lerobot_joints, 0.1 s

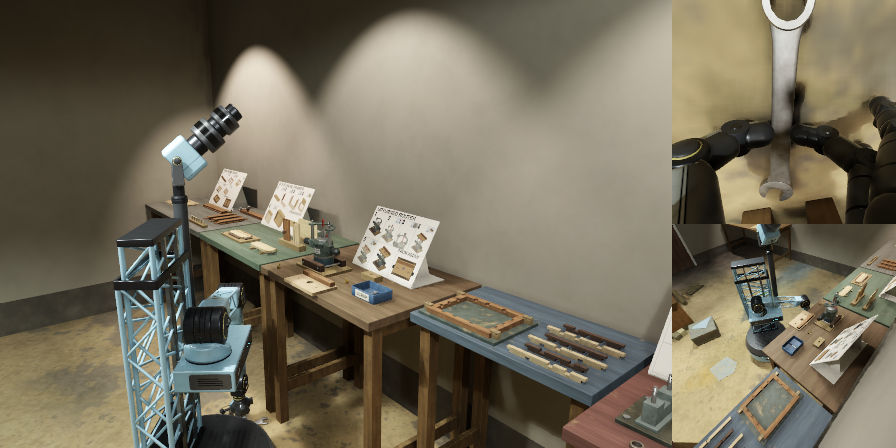R joints -92 95 1 85 15 -7 -40, 38 576 12, 2 13 -99, -46 88 11, 14, tips 0 -22 159, 30 98 175, 0 16 161, -30 98 175. Torso joints 192. Base. Camera 505 -1556 1564, 1 97 -23, 100 -1 -1
{"j1.pos": -92.2, "j2.pos": 94.8, "j3.pos": 0.6, "j4.pos": 84.7, "j5.pos": 14.7, "j6.pos": -7.0, "j7.pos": -39.6, "grip.pos": 9, "thumb_x.pos": 0.0, "thumb_y.pos": -22.1, "thumb_z.pos": 158.9, "index_x.pos": 30.3, "index_y.pos": 98.0, "index_z.pos": 174.6, "middle_x.pos": 0.0, "middle_y.pos": 15.7, "middle_z.pos": 160.5, "ring_x.pos": -30.3, "ring_y.pos": 97.8, "ring_z.pos": 174.6, "t1.pos": 192.2, "forward.pos": 0.0, "left.pos": 0.0, "turn_left.pos": 0.0}

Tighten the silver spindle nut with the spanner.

{"j1.pos": -92.7, "j2.pos": 94.3, "j3.pos": 0.2, "j4.pos": 85.2, "j5.pos": 11.9, "j6.pos": -7.0, "j7.pos": -36.3, "grip.pos": 0, "thumb_x.pos": 0.0, "thumb_y.pos": -6.0, "thumb_z.pos": 149.9, "index_x.pos": 30.3, "index_y.pos": 95.5, "index_z.pos": 175.5, "middle_x.pos": 0.0, "middle_y.pos": -6.7, "middle_z.pos": 146.9, "ring_x.pos": -30.3, "ring_y.pos": 95.6, "ring_z.pos": 175.4, "t1.pos": 191.7, "forward.pos": 0.0, "left.pos": 0.0, "turn_left.pos": 0.0}
